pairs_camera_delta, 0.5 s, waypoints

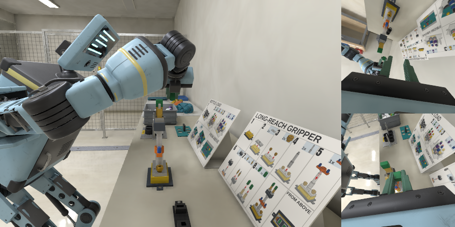R 6 -65 666, -5 48 88, 100 -1 7, 17. L -26 -147 939, 29 71 -64, 93 -6 36, 31. Base. Camera 407, 1 -98 -20

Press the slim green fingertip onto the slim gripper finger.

R: position x=-45 y=+6 z=+22 rotation rx=-0.7 ry=-0.5 rz=+0.6 grip=-17 | L: position x=+0 y=+0 z=+0 | base forward=+0 left=+0 turn_left=+0.0
